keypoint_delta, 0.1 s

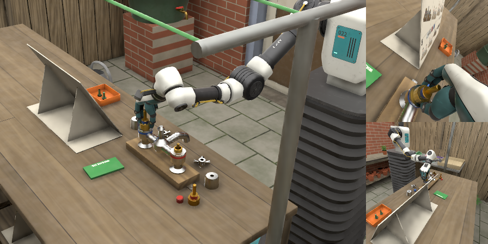R -107 831 1390, 0 100 0, -64 0 77, 25, tips 9 27 123, 24 68 125, 6 64 123, -11 43 56, -22 42 50. Base. Camera 949, 1 51 86, 100 -2 0

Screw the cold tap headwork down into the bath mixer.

R498500499490499511512499487t520528490i497484495m500494498r500500500l500500500
